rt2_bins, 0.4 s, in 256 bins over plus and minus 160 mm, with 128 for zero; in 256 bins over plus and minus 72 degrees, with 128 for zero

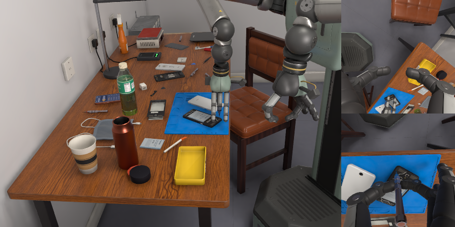R 445 -116 60, 5 -4 -100, 48 88 -1, 5, tips 0 -13 129, 23 81 144, 0 10 131, -23 81 144. L 473 287 217, 18 1 -98, 98 -2 18, 26, tips 0 23 129, 23 -102 129, 0 -21 131, -23 -102 129. Base. Camera 1066 996 770, -30 -81 -49, -92 39 -8

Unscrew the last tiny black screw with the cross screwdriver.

0 126 129 128 129 128 219 255 128 128 128 128 128 128 128 128 128 128 128 128 128 128 128 128 128 128 201 128 128 128 128 128 128 128 128 128 128 128 128 128 128 128
